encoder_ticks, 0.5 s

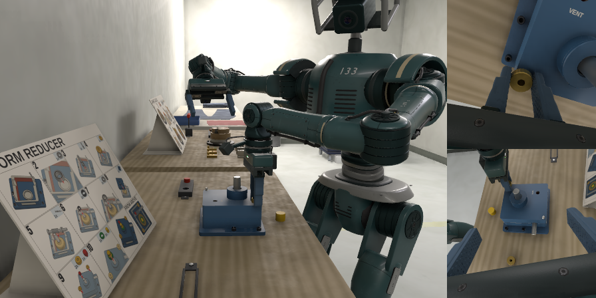R joints 86 84 -73 123 -53 61 -39, 382 -207 280, 20 74 -65, 96 -27 0, 110. L joints 74 23 -83 105 -104 95 57, 402 37 85, 0 0 -100, -40 -92 0, 27. Torso joints 435. Base. Camera 958 761 392, -52 -83 -20, -85 53 1
3027,3001,1221,3452,1442,2738,1602,110,2895,2307,1107,3243,867,3123,2700,27,435,0,0,2048

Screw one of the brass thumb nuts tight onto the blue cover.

3028,3000,1221,3452,1441,2738,1604,110,2932,2315,1062,3243,897,3083,1979,0,435,0,0,2048
